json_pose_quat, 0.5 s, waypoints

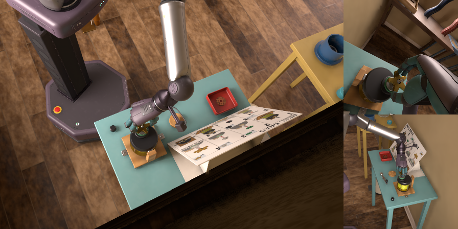R 528 -171 981, 0 0 -100, -62 -79 -1, 46, tips 15 15 124, 23 75 125, 7 76 125, -10 43 56, -22 42 51. Base. Camera 686 -430 1891, -10 36 -93, 83 55 12
{"arm": {"position": [0.528, -0.171, 0.981], "rotation": [0.002, -0.945, 0.326, -0.002], "gripper": 0.046, "thumb": [0.015, 0.015, 0.124], "index": [0.023, 0.075, 0.125], "middle": [0.007, 0.076, 0.125], "ring": [-0.010, 0.043, 0.056], "little": [-0.022, 0.042, 0.051]}, "base": [0.000, 0.000, 0.000]}

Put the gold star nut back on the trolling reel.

{"arm": {"position": [0.528, -0.173, 0.973], "rotation": [0.001, -0.670, 0.742, -0.002], "gripper": 0.030, "thumb": [0.017, 0.038, 0.120], "index": [0.024, 0.065, 0.123], "middle": [0.006, 0.065, 0.122]}}
